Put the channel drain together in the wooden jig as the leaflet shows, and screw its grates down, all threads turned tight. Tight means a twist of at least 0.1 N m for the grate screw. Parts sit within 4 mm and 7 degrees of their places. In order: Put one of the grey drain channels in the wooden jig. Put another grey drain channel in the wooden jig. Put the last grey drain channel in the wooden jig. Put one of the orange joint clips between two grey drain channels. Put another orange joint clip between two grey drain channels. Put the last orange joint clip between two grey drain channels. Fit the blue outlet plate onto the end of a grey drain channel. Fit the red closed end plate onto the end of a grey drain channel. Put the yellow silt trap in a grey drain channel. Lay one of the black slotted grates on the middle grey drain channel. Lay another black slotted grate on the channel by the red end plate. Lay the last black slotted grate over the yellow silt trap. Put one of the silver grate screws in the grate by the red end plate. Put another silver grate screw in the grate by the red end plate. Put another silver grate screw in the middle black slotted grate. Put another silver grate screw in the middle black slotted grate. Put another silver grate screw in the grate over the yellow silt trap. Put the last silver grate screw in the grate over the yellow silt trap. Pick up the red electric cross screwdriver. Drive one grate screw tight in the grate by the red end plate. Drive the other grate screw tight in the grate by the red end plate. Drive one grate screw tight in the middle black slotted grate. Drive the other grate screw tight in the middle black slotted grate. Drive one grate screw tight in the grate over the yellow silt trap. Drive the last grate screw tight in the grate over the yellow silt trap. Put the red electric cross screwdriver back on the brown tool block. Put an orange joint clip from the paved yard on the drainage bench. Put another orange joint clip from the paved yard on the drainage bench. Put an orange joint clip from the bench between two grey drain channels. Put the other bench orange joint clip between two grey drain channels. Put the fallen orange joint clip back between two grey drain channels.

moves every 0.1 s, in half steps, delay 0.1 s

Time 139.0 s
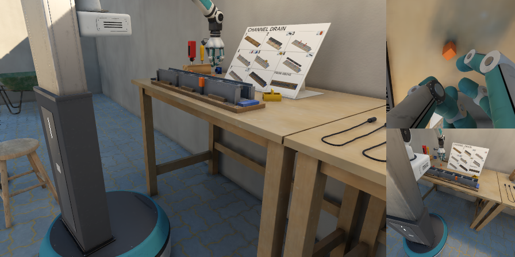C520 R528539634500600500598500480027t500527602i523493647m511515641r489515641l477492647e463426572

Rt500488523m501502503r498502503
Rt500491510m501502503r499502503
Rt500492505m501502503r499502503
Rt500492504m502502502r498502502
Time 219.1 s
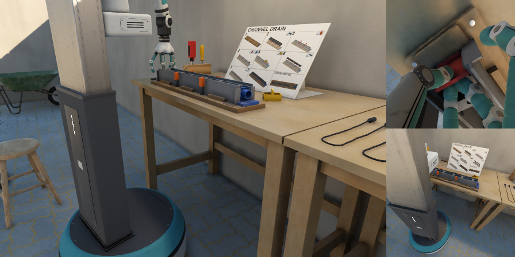C520 R457544614497600500554501416005t500492647i560480647m506510647r493510647l440480647e444388577

Rt500496500m502503500r498503500
hold
Rt500496500
Rt500496500m502502500r498503500
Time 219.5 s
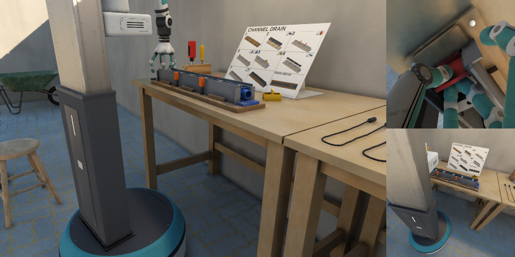C520 R457544614497600500554501416011t500489647i560480647m508512647r491513647l440480647e444388577

Rt500496500m502502500r499501500
Rt500496500m502502500
Rt500496500
Rm502503500
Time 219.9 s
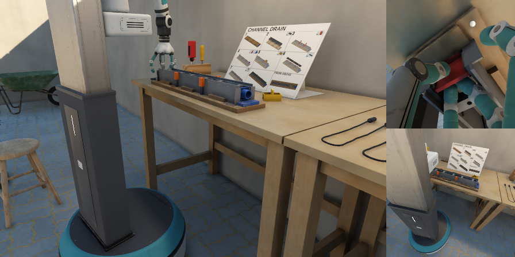C520 R457544614497600500554501416016t500484647i560480647m509513646r490514647l440480647e444388577

Rm502504501
Rm503505502
Rm503506502
Rm502505502
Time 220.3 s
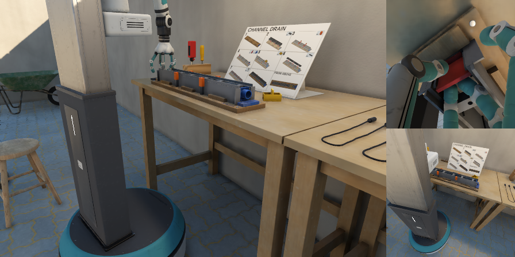C520 R457544614497600500554501416019t500482647i560480647m510514646r490514647l440480647e444388577

Rm501504502
R501494496m500502501r500499500
R501490496m499501501
R501488498
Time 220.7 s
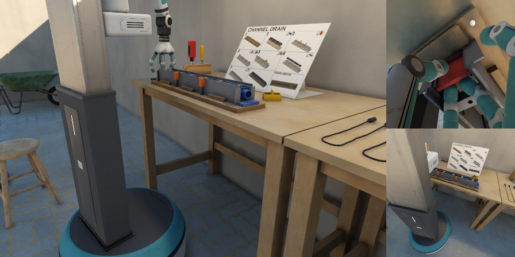C520 R457543613497600500554501416020t500482647i560480647m510517647r490513647l440480647e444387576

Rm500498500r500501500
R500496498r499501500
hold
R500494498
R500480498
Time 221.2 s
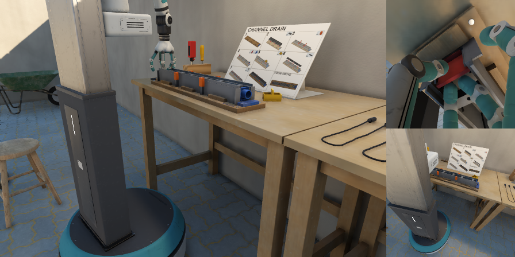C520 R457542614497600500554501416019t500482647i560480647m510515647r490514647l440480647e443386575

R499464496500500498500
R499452496501500496500
R500450498
R500458498500500498500
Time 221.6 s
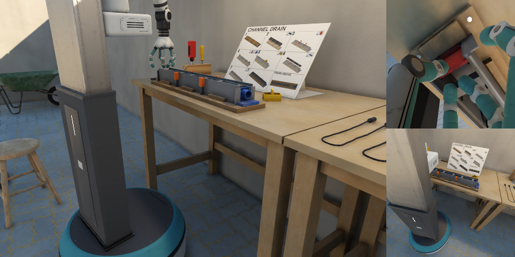C520 R457534614499600500554501416019t500482647i560480647m510515647r489514647l440480647e440380568

R501470498
hold
R500496498
R500498498
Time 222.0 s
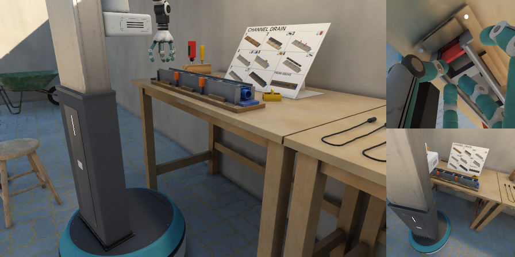C520 R457529614500600500554500416019t500482647i560480647m510515647r489514647l440480647e439378566

hold
R506498492t500499500i533489495m501501500r499502500l467490495
R520500480500496500500t500498500i551484484l449484484
R539502465500492500500i541487487l460487487
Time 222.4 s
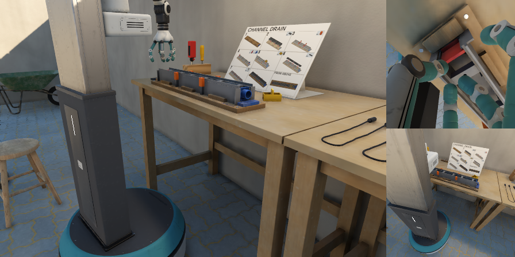C520 R457529613500600500554500416020t500482647i567478647m510515647r489514647l433478647e439378565

R559502448500488500500i524492486m501501500l478493487
R576502433500486500500i509497492l491497492
R584504427502484500500
R588504424500482498500i504499496
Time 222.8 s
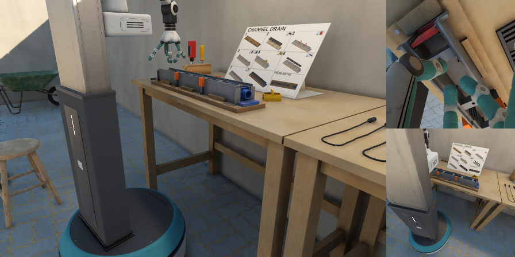C520 R472530601499600500562501422023t500480647i609464633m511516647r488516647l390464631e448378559

R590504423500482498500i504499496
R588504424500482498500
R590504425500482498500
R590504425500482498500
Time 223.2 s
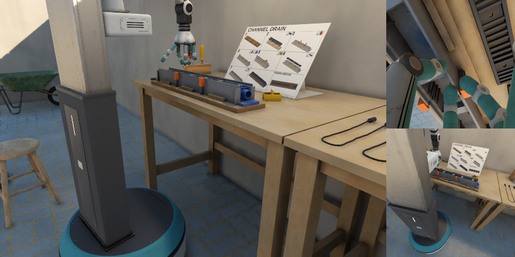C520 R491531584500600501572501431023t500480647i609465633m511516647r488516647l387464629e458379552

R590504423500482500500
R590504423498482499500
R588504424498482499500
R588504426500482498500
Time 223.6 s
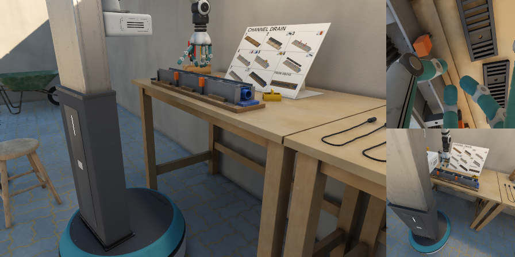C520 R509533570499600501580501440023t500480647i609465633m511516647r488516647l387464629e466381546

R590504425500482498500
R588504424498482499500
R588504424498482499500
R588504426500482500500
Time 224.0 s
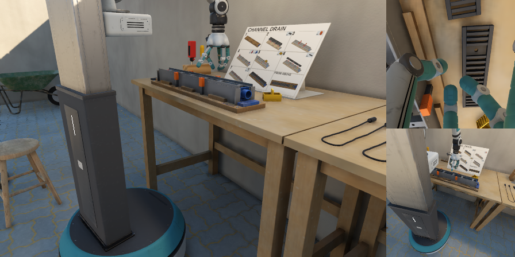C520 R531534551499600500589501454023t500480647i609465633m511516647r488516647l387464629e478387535

R588504426500482500500
R588504426500482498500
R586504426500482498500
R586504426500482498500
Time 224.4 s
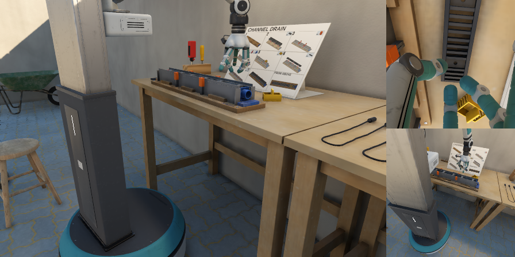C520 R551535534499600501594501467023t500480647i609465633m511516647r488516647l387464629e488395526

R586504426500482498500
R584504427500484498500
R580502432498484499500
R568502441498486499500
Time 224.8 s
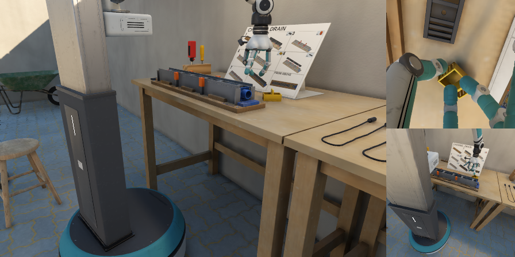C520 R570537518499600501598501479023t500480647i609465633m511516647r488516647l387464629e496406518

R547502459500490498500
R528500474500494498500
R512496489
hold
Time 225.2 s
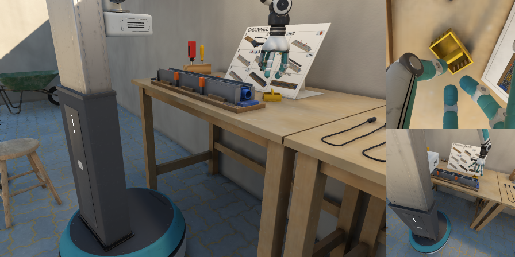C520 R580537509499600500599501486023t500480647i609465633m511516647r488516647l387464629e499412515

hold
R498498500
R498504500
R499524502
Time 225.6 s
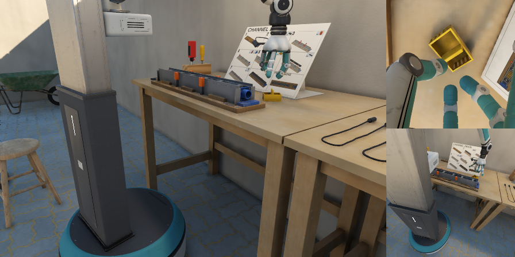C520 R580537509500600500599500486023t500480647i609465633m511516647r488516647l387464629e500412515

R499542502
R499550502
R499546502
R498538500
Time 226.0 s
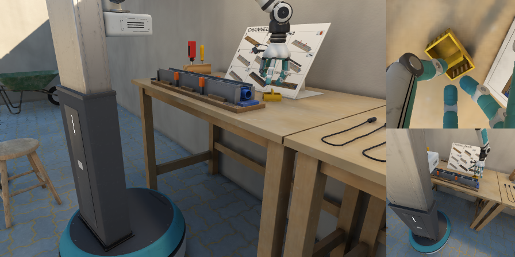C520 R580547510500600500599500486023t500480647i609465633m511516647r488516647l387464629e503419515

R498528499
R498514499
hold
hold
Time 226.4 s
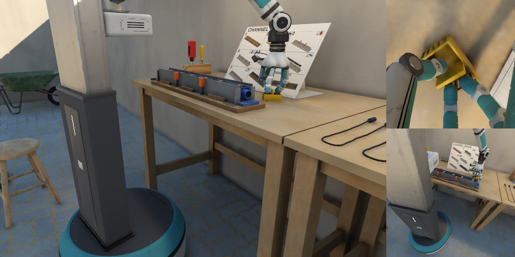C520 R580552510500600500599500486023t500480647i609465633m511516647r488516647l387464629e504422515

R496496501
hold
Rt500503500m498497500r502497500
Rt500506500m497495500r504495500
Rm497495499r504495499
Rt500506499m496495499r504494499
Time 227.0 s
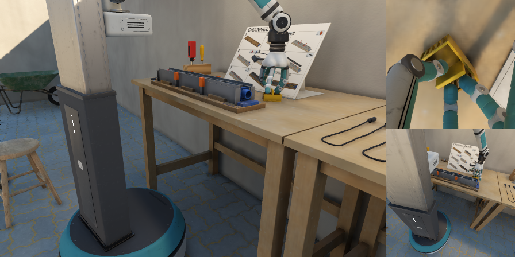C520 R580552510500600500599500486016t500484647i609465633m510513647r490513648l387464629e504422515

Rt500506499m496495499r504495499
Rt500505500m497496500r503496500
Rt500504500m497496500r503496500
Rt500501499m499499499r501498499
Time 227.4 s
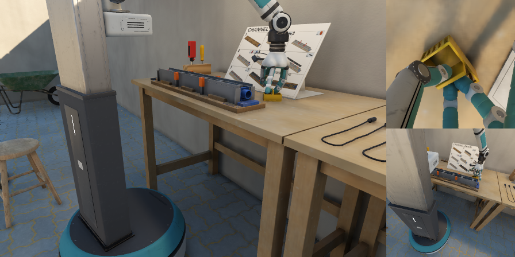C520 R580552510500600500599500486006t500489647i609465633m507509647r493509648l387464629e504422515

Rt500504497i503499497m497497497r503496497l502500502
Rt500507495i499500501m496495495r505494495l504501504
Ri496501504r505495496l506502505
Ri494502505m496495497l506502505
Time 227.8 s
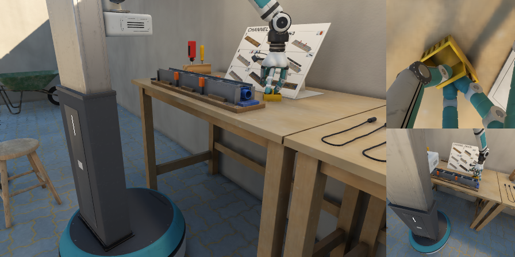C520 R580552510500600500599500486004t500490646i608465634m507508646r494508647l390464631e504422515

Ri494502505l506502505
Rl506502505
Ri497501502l506502504
Ri498501502l506502504
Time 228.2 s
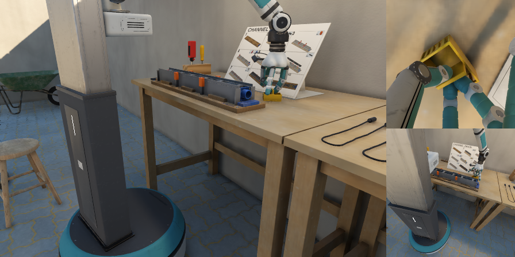C520 R580552510500600500599500486004t500490646i602467639m507508647r494508647l397466637e504422515

Rl506502504
R496496501i498500501l507502504
R494496501i499500500l507502504
hold
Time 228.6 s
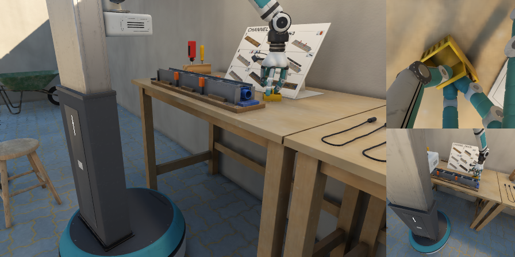C520 R580552510500600500599500486004t500490646i599468641m507508647r494508647l403468641e504422515

Rt500506497l504502502
R498498500
hold
R498496500r504496497l502501501
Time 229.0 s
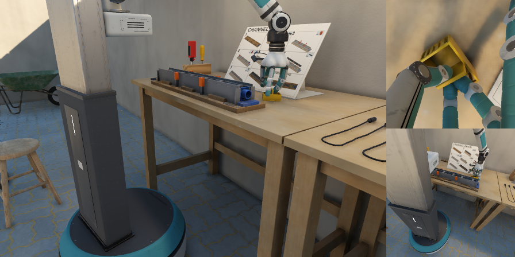C520 R580552510500600500599500486004t500490646i595469643m507508647r494508647l409471644e504422515

R498492500
R498488500
R496484499
R496470499
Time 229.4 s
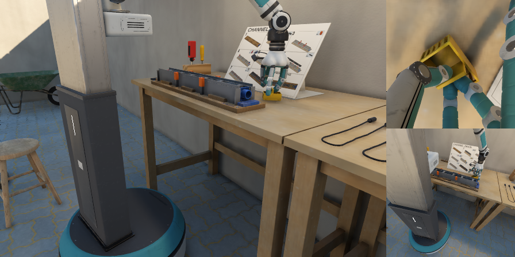C520 R580551510500600500599500486004t500490646i595469643m507508647r494508647l411471645e504421516

R494454500
R478434495500508500500
R454418491500518500500
R435410488500528500500m495494496
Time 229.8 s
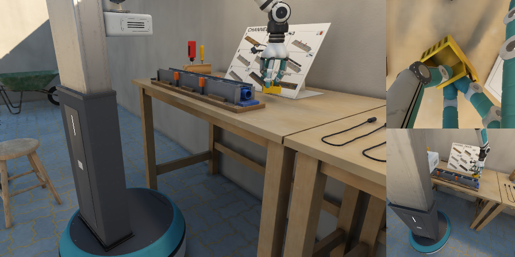C520 R578542510500600500599500484004t500490646i595469643m507508647r494508647l411471645e500413515

R419414483500536500500
R410422480500544502500
R402432480500550502500
R396452479500556502500
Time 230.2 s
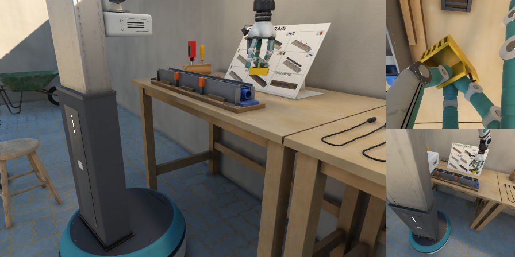C520 R559521506500600500589500454004t500490646i595469643m507508647r494508647l411471645e481388514

R389474477500560502500
R395504477500556502500
R413532481500546500500
R445544487500530500500
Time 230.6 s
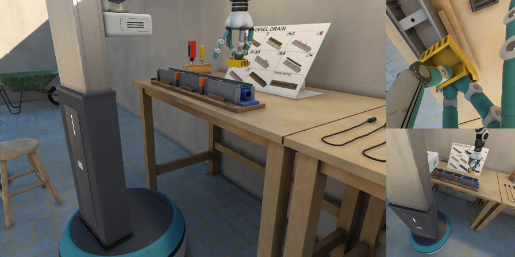C520 R536519501500600500562500421004t500490646i595469643m507508647r494508647l411471645e470380512

R474544494500514502500
R491530498
hold
hold
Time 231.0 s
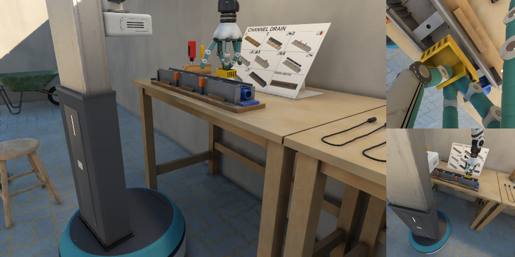C520 R531527500500600501554501416004t500490646i595469643m507508647r494508647l411471645e472382511

hold
R496506501502498493500
R496514499505498488500
R495516497505498488500
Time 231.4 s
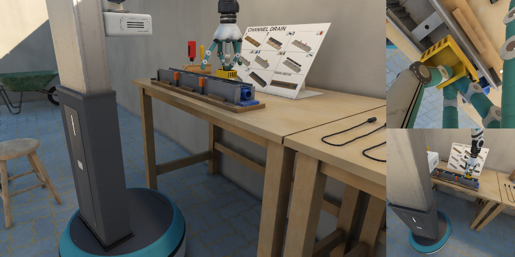C520 R531528500503600502554500416004t500490646i595469643m507508647r494508647l411471645e472382511

R495514497505498488500
R497512497
R498510499
R500506500
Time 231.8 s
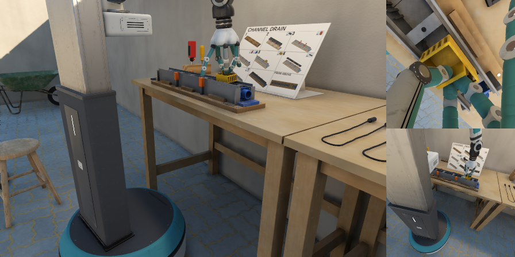C520 R531531500509599505555499417004t500490646i595469643m507508647r494508647l411471645e473382509

R498504499
R496502499498500500500
R496502499497500503500
R499502502496500507500
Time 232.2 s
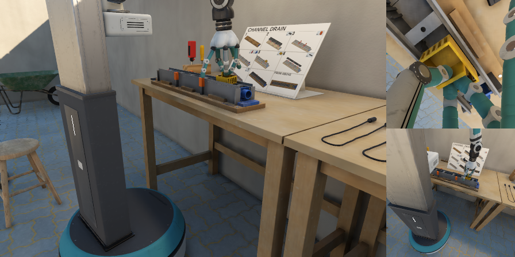C520 R530532499508600504555498417004t500490646i595469643m507508647r494508647l411471645e474383509

R503502503495500512500
R502502501492500510500
R502502501494500508500r503497498
R500504502
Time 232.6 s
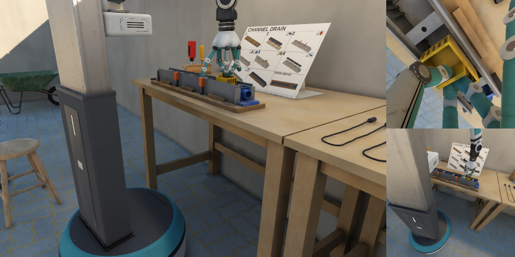C520 R531533500502600500555499417004t500490646i595469643m507508647r494508647l411471645e476384510

R500506500
R498508500
R498508500
R498510500
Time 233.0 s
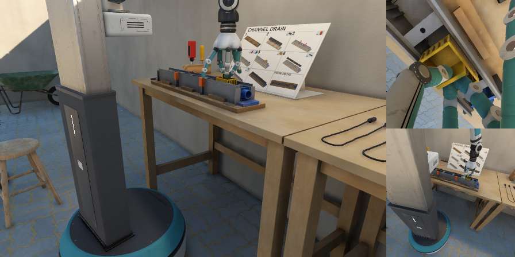C520 R531535500500600499555499417004t500490646i595469643m507508647r493508647l411471645e478386511

R498512500
R498516500
R498520500
R498522500
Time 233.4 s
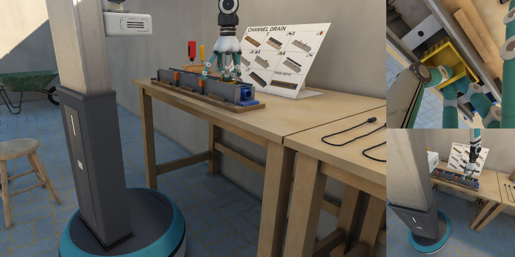C520 R531539500500600499555499417004t500490646i595469643m507508647r493508647l411471645e481389510

R498522500
R500516500
R500512500
R498508499
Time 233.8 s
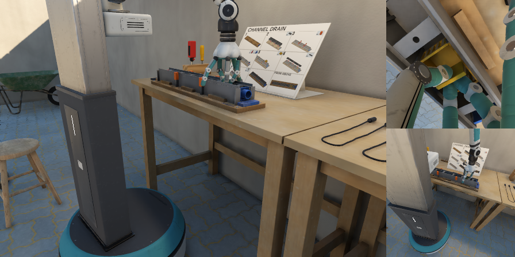C520 R532543500500600499555499417004t500490646i595469643m506508647r493508647l411471645e484391510

R496504499
R498500500
hold
hold
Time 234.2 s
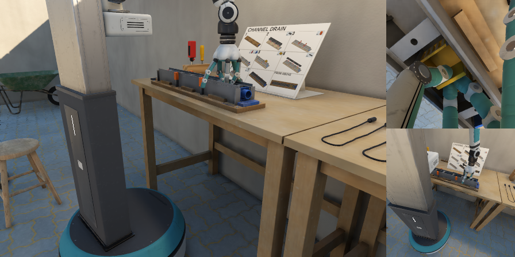C520 R531544500500600499555499417004t500490646i595469643m506508647r493508647l411471645e484392510

hold
Rt500503498i503499499m497497498r502498499
R498496499t500499500i501500500m500499500r500499500
Rm500501500r500501500
R498494500i498501501m501501500r500501500
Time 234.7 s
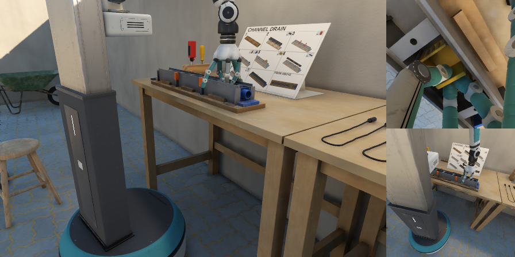C520 R531544500500600499555499417006t500488647i596469643m507509647r493508648l411471645e484392510

R498494500t500500499r499501499
R498492500t500499500i499500500m501501500r499502500l498499499
R498488500t500495500i505498497m502504500r497505500l494498497
R498482500t500495500i511496493r497504500l487496492
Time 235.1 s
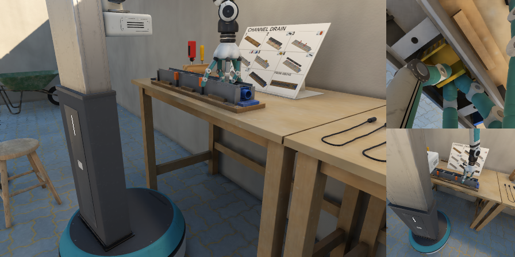C520 R531543500500600499555499417011t500487647i595469643m508510647r492511647l409471644e483391510

R496478501i512496491l487496492
R498472499i510497492m501502500r499501500l487496491
R498462499i506498495l490496492
R498458500i506498495l492497493
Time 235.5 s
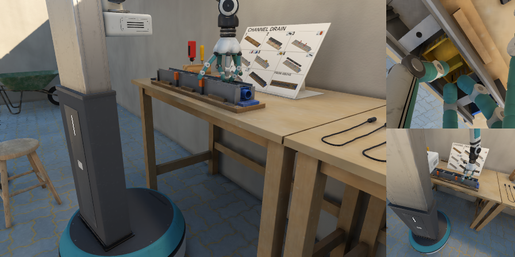C520 R531536500500600499555499417017t500483646i605466636m510514647r490513647l394466635e479387510

R498462500502500500500l494498495
R498470500
R498480499i504499497
R498488500i504499497
